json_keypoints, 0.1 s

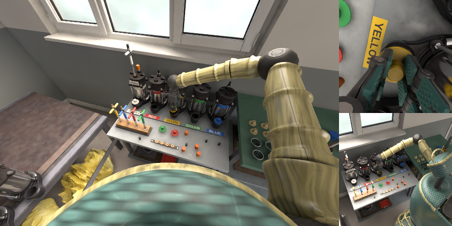R 765 -9 130, 0 0 -100, 96 -26 0, 20. Base. Camera 127 2 823, 64 2 -77, 3 -100 0
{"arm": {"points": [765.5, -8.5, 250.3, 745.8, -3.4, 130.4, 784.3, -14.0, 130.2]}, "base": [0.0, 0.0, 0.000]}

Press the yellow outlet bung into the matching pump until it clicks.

{"arm": {"points": [768.9, -14.6, 241.0, 753.0, -10.4, 121.1, 783.9, -18.9, 121.0]}, "base": [-0.1, 0.0, 0.000]}
